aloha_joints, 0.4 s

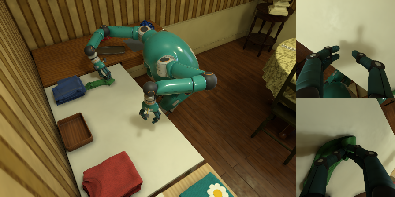R joints 115 54 -74 96 119 -80 -72, 459 -24 37, -35 32 -88, -64 61 47, 3, tips 0 -10 146, 12 10 147, -12 10 147. L joints 117 142 -83 125 -71 90 -22, 285 500 102, 0 -1 -100, 85 -52 1, 30, tips 0 24 146, 12 -23 146, -12 -23 147. Torso joints 316. Base. Camera 492 1160 958, -20 -68 -71, -96 29 -1
[2.049, 2.477, -1.446, 2.176, -1.233, 1.573, -0.381, 0.24, 0.000, 0.024, 0.146, 0.012, -0.023, 0.146, -0.012, -0.023, 0.147, 2.005, 0.946, -1.298, 1.670, 2.079, -1.392, -1.259, 0.02, 0.000, -0.010, 0.146, 0.012, 0.010, 0.147, -0.012, 0.010, 0.147, 0.316, 0.000, 0.000, 0.000]

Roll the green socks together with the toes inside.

[2.049, 2.477, -1.446, 2.176, -1.233, 1.573, -0.381, 0.24, 0.000, 0.024, 0.145, 0.012, -0.023, 0.146, -0.012, -0.023, 0.147, 1.973, 0.944, -1.279, 1.637, 2.122, -1.399, -1.304, 0.00, 0.000, -0.002, 0.144, 0.012, 0.000, 0.146, -0.012, 0.000, 0.146, 0.316, 0.000, 0.000, 0.000]
